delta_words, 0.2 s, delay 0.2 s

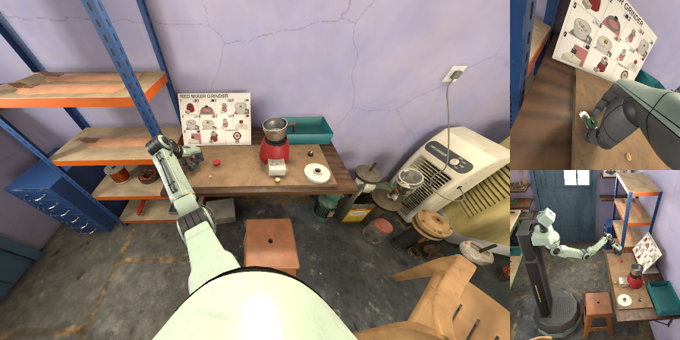R -322 627 641, 2 100 4, 45 -4 89, 18, tips 20 30 148, 20 82 150, 8 52 90, -13 48 80. Base. Head 0 46. Camera 665, 0 72 69, 100 0 0

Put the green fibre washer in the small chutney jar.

R near 1 close 6t500504500i500495500m500500501r500500500 B500500500 E499500
